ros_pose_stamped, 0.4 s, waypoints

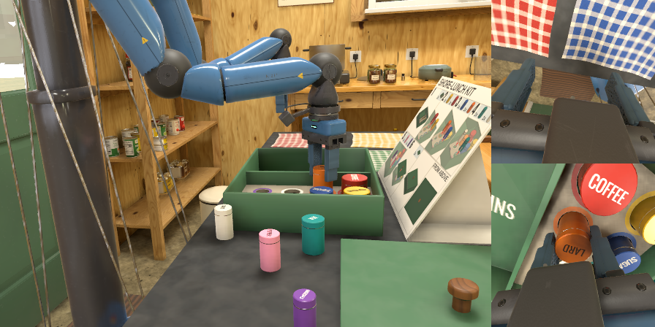R 536 -58 81, -1 0 -100, 64 -77 0, 43. L 387 468 156, 0 0 -100, 0 -100 0, 94. Base. Camera 550 -953 357, -20 94 -27, 98 19 -5
right_pose: {position: {x: 0.5360, y: -0.0579, z: 0.0814}, orientation: {x: -0.940, y: -0.340, z: 0.003, w: 0.000}}
right_gripper: {position: 0.0430}
left_pose: {position: {x: 0.3874, y: 0.4682, z: 0.1564}, orientation: {x: -1.000, y: 0.000, z: 0.000, w: 0.000}}
left_gripper: {position: 0.0940}
base: {forward: 0.0000, left: 0.0000, turn_left: 0.000}

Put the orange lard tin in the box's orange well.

right_pose: {position: {x: 0.5356, y: -0.0582, z: 0.0630}, orientation: {x: -0.940, y: -0.340, z: 0.002, w: 0.000}}
right_gripper: {position: 0.0372}
left_pose: {position: {x: 0.3873, y: 0.4681, z: 0.1564}, orientation: {x: -1.000, y: 0.000, z: 0.000, w: 0.000}}
